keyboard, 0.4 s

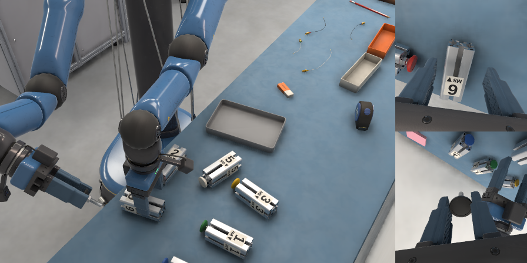R -224 671 464, 83 50 -23, -7 52 85, 28. L -110 797 546, 0 100 0, -34 0 -94, 64. Camera 870, 0 73 69, 100 0 0

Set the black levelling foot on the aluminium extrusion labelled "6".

R> w1 x28 L> f4 w2
